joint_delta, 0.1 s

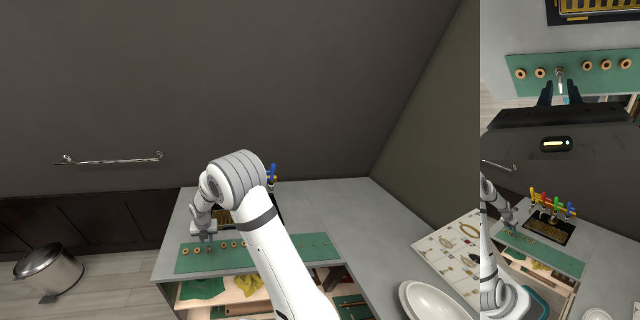R joints -46 39 107 0 33 32, 420 371 98, 0 0 -100, 25 -97 0, 28. Torso joints 552. Base. Camera 12 161 806, 84 11 -53, 13 -99 0

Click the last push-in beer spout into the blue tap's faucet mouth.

R499523501500475521500 B500500500
